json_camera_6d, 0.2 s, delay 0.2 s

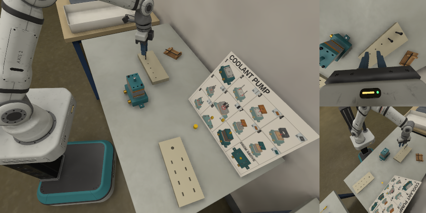R -79 -286 852, -5 56 83, 25 -79 56, 22. Base. Camera 693, 5 -56 -83
{"arm": {"position": [-0.079, -0.286, 0.852], "rotation": [-0.968, -0.233, 0.099, 0.247, -0.794, 0.556], "gripper": 0.022}, "base": [0.000, 0.000, 0.000]}

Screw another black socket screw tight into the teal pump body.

{"arm": {"position": [-0.080, -0.326, 0.923], "rotation": [-0.961, 0.196, -0.193, -0.270, -0.810, 0.521], "gripper": 0.022}, "base": [0.000, 0.000, 0.000]}
